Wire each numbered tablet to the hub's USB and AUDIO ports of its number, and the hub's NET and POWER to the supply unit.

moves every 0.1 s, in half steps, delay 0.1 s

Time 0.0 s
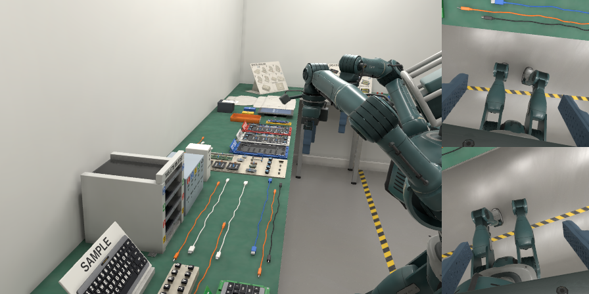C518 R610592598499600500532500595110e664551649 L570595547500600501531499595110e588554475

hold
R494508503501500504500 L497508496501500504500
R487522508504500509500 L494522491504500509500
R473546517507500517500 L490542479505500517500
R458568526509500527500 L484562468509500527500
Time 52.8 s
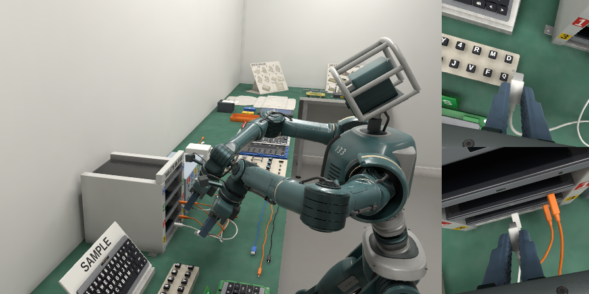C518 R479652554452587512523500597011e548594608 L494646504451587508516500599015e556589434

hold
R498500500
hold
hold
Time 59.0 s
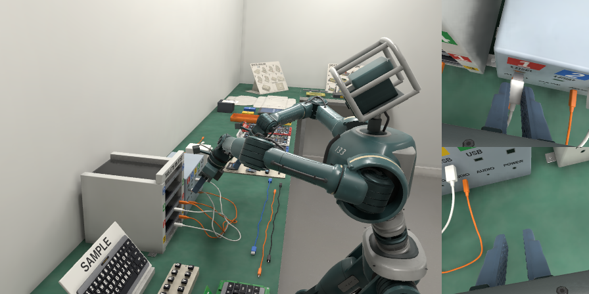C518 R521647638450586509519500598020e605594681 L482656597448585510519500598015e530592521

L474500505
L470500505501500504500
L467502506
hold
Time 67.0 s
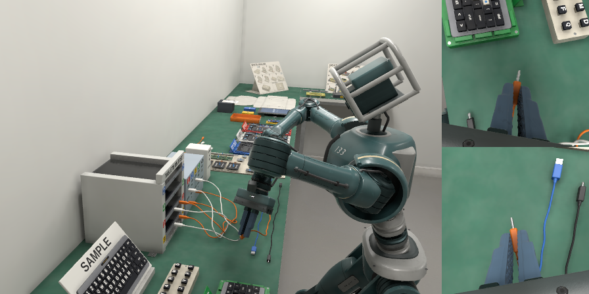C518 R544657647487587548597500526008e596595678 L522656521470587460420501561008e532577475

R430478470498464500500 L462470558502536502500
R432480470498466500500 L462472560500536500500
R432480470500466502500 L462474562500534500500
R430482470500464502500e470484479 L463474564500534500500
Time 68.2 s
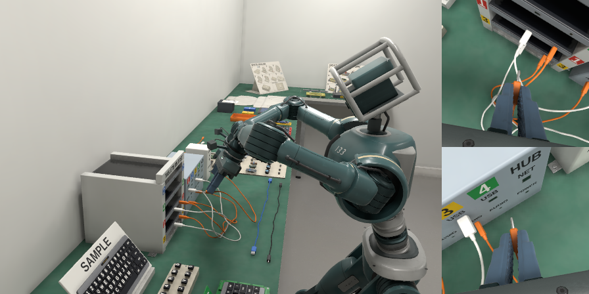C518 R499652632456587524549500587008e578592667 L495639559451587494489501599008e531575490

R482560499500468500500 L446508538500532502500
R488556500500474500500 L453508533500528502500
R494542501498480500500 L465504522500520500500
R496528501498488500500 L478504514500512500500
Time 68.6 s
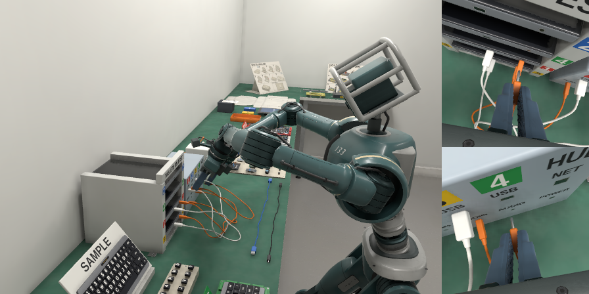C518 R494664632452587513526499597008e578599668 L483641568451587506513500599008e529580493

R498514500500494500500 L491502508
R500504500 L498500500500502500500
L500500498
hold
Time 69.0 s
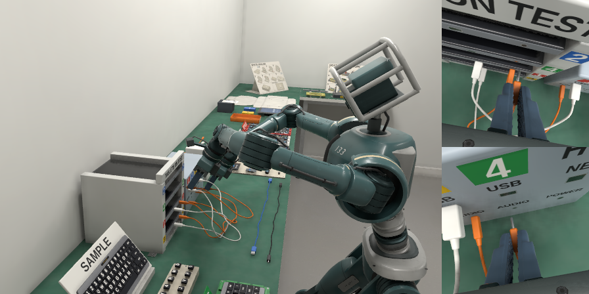C518 R493668632451587510520500598008e578601669 L480641570451587509519500598008e528581493

hold
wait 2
R502500500 L502500502
hold
hold
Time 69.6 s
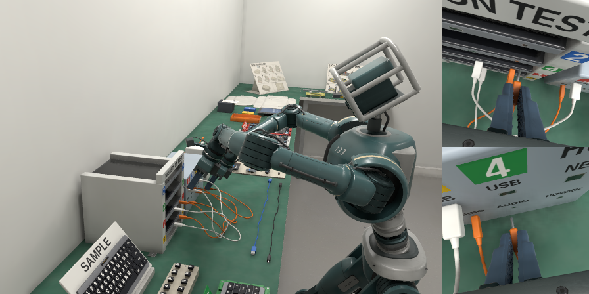C518 R493668632451587510520500598008e578601669 L480641570451587509519500598008e528581493

hold
R499498504500500502500 L497502496502500502500
R496498509499500504500 L493502493503502504500
R494498509 L489502494
R489498508 L486500499500500502500
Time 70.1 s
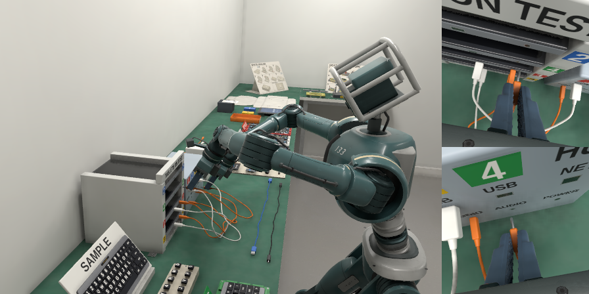C518 R493668633450586510520501598008e579601669 L480641569450586511520499598008e528581492

R485500507500502502500 L484500501
R480500504 L482500503500500502500
R476500504 L476500504
R473500507 L470500505
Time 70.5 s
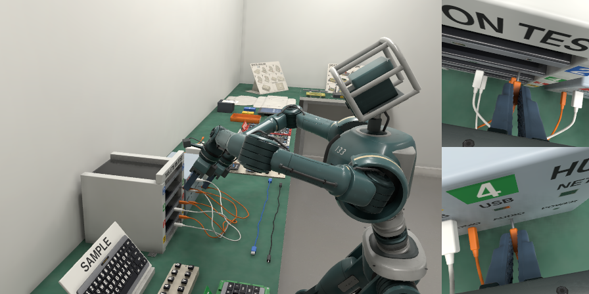C518 R490668634449586510521501598008e578601669 L477641569449585511520500598008e528582493

R473500507500500502500 L471500507
R473500507 L469500508
R477500506 L469502508503500506500
R479500506 L477502506
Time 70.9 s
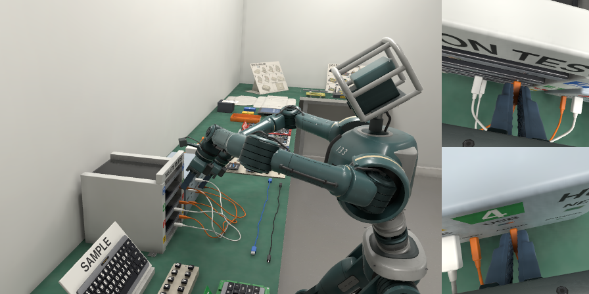C518 R487668635450586510521501598008e576602667 L474641569451586510520500598008e527584495

R491500504e502494502 L490500502
R500500502500500502500e507492505 L500500500503502504500
R502498502e505496503 L502500500
Re502498502 L502500500
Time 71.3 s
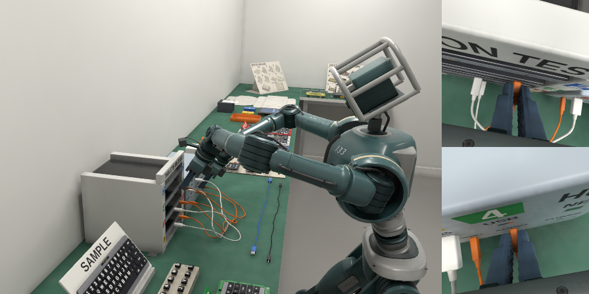C518 R487668635450586510520501598008e576601667 L474641569450586511520499598008e527583494

hold
hold
hold
hold
R500500500500500500510 L502500500500500500510
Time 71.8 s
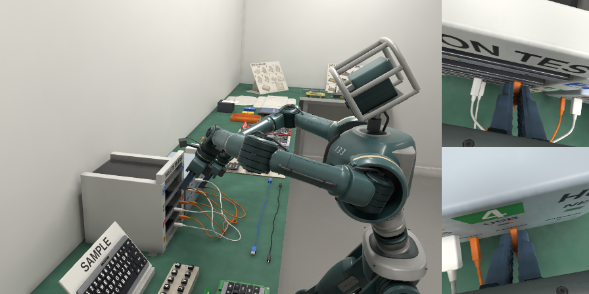C518 R487668635450586510520501598008e576601667 L474641569449586511520499598008e527583493

hold
hold
R502500500
R504496499 L502496500
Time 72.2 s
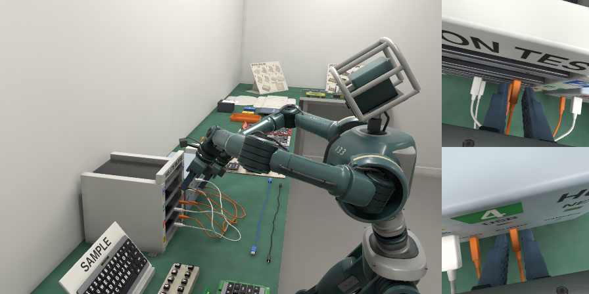C518 R487668635450586510520501598018e576601667 L474642569450586511520499598018e527583493

R508488499 L508488499
R517480495500504500500 L516480489500496500500
R527474493500510500500 L528476477500490500500
R537474489500518500500 L542476462500482500500
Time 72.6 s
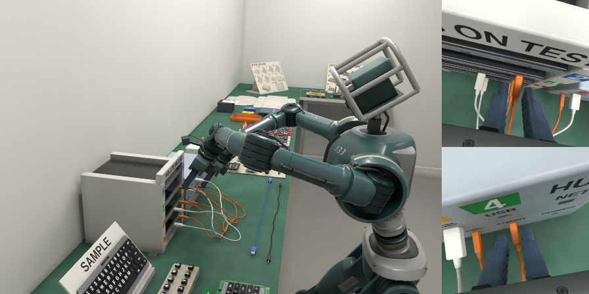C518 R490665634450586511522501597018e578599668 L477638568449586510518499598018e528581492

R547478488500526500500 L552480448500474500500e516466467
R552482487500532500500 L556488437500468498500
R554484486500536500500 L557494431500464498500
R556488484500536500500 L554498427500464498500
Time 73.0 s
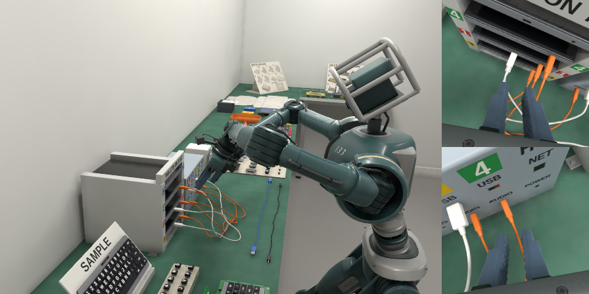C518 R501660632453586521542501591018e580597670 L489635556449586500498499600018e531575485

R556490482500536500500 L551502424500464498500
R554490482500538498500 L547508420498464498500
R554490482500538498500e485484486 L542514417498464498500
R556492482500536498500 L538518416500462500500
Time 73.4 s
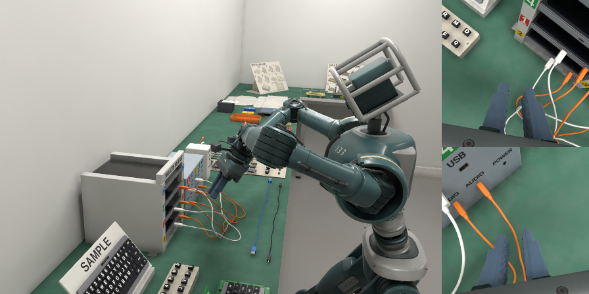C518 R513657628461586533566501575018e579595668 L500636539451586486471499596018e535572475

R555492480500536500500 L538520416500462500500
R555492478500538500500 L536520416500464498500
R555492480500538498500 L536518418500464498500e522504451
R555494478500536498500 L538518418500464498500e524504451
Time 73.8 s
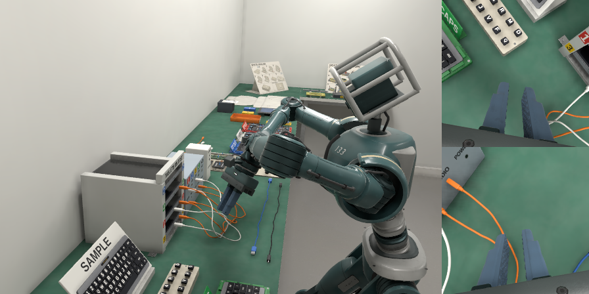C518 R526656623472586542584501554018e576593665 L508640521457586473445499584018e538573464

R555492478500536500500e483490483 L538518418500464500500
R555492478500538500500e481472473 L538518416500464500500
R555494478500538500500e484456470 L538518418500464498500
R555492478500538500500e487460472 L538520418500464498500
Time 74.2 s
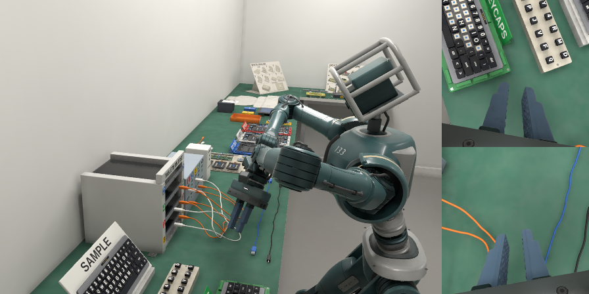C518 R538654619485586548596501529018e572590661 L517644502466587463425498566018e544576452

R557492478500538498500e489462472 L538518418498464498500
R557492478500538498500e489468472 L536518420498464500500
R557494476500536500500e490480479 L536518420500464500500
R553494476500534500500 L535518425500466498500
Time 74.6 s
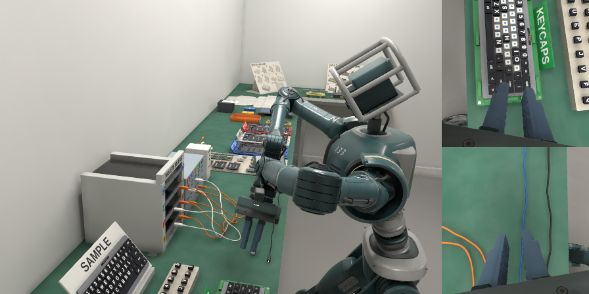C518 R550652614499586550600501500018e569581655 L525648485478587455410499543018e552582440

R547494479500532498500 L534516431500470498500
R536496485500526498500 L527512446500476500500
R525496489500516500500 L518508464500484500500
R513498494500508500500 L511504482498492500500
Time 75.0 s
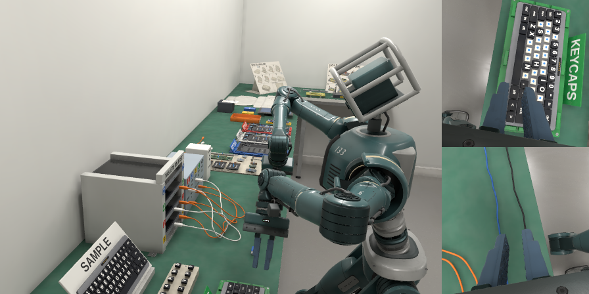C518 R560651610510586549598500479018e568580653 L532651471488587452403500523018e564591428

L505502493
hold
R500500500
hold
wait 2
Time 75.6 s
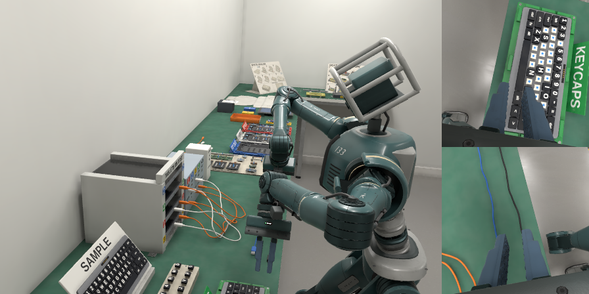C518 R561651609511587549597500477018e568580652 L533652469489587451402500521018e566593427

L498498500
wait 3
B501499500
B501495500
B500490500
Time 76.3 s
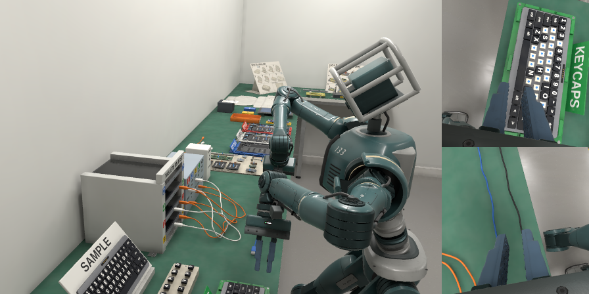C518 R561651609511587549597500477018e568580652 L533652469489587451402500521018e566593427

B499485500
B500481501
B500477501
B500473501
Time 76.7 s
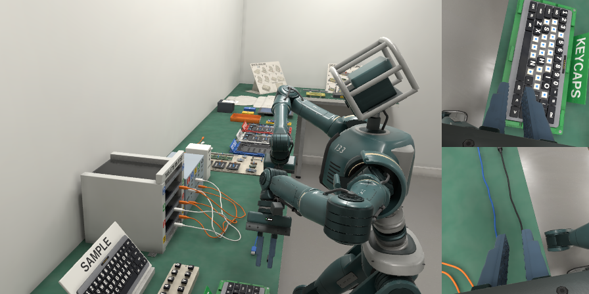C518 R562651615511586549597500477018e569580658 L534652475489587451402500521018e567593433

B500470501
B500467501
B500465501
B500464501
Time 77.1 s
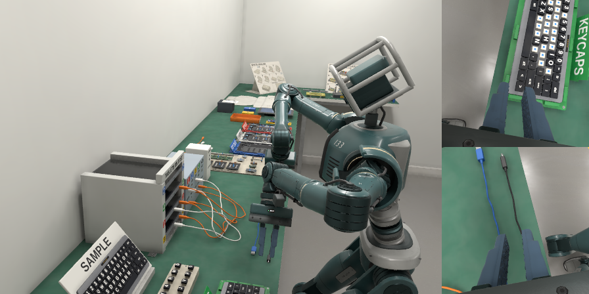C518 R564651628511586549597500478018e571580671 L537652488489587451402500520018e570593446

B500464501
B500464501
B501465501
B501467501
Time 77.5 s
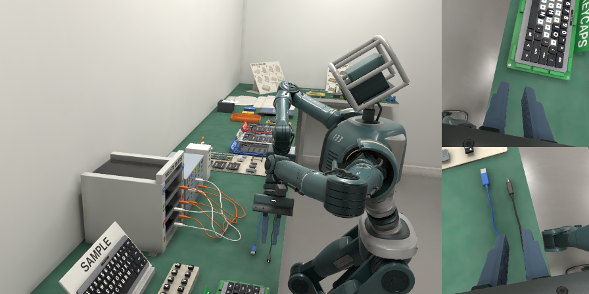C518 R567651643511587549598500478018e574580686 L541652503490587451402500520018e574593461

B500469501
B500471500
B500474500
B500479501
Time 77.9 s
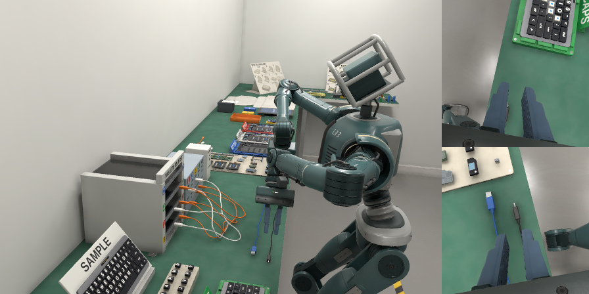C518 R570651657511587549598500478018e576580700 L543652517490587451402500520018e577593475

B500483501
B500488500
B500493500
hold
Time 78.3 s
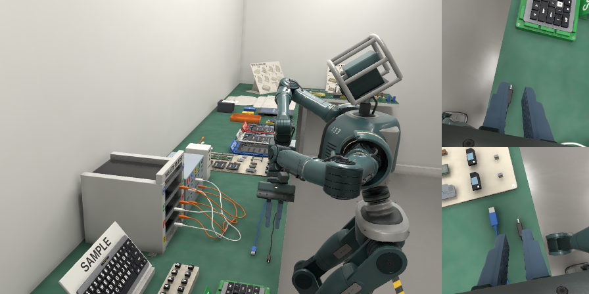C518 R571651665511587549598500478018e578580708 L545652525490587451402500520018e578593482

hold
hold
hold
R500502500
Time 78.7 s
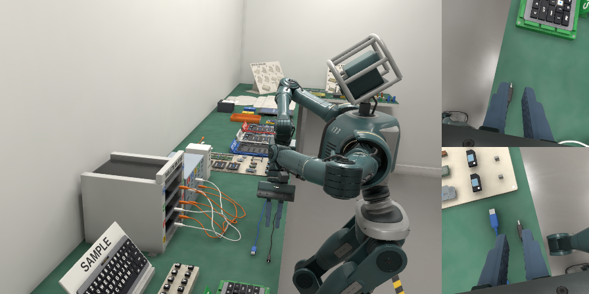C518 R571651665511587549598500478018e578580708 L545652525490587451402500520018e579593483

R500510500 L498508502
R502520502 L496520503
R503536506 L495536505
R503550508500502500500 L496550509
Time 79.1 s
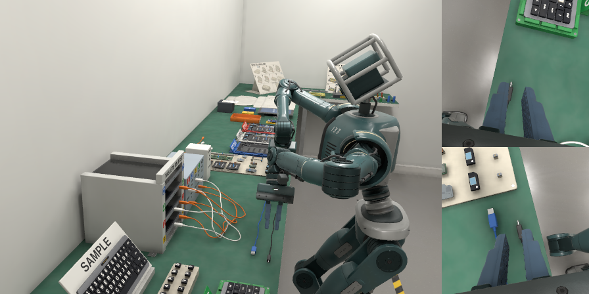C518 R572654665511586549598500478018e577581708 L545655525490587451402500520018e578593483

R503558508 L499556508
R503556506 L501554508500502500500e479518510
R503542504 L503540506
R502526502 L505524503
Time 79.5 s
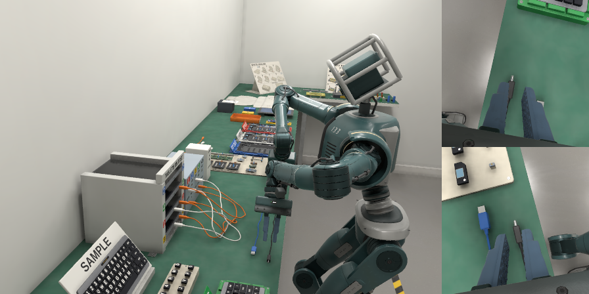C518 R572666667512586549597500477018e575588708 L544666527490587451402500520018e573595486

R500512502 L502512502
hold
R500500500
hold
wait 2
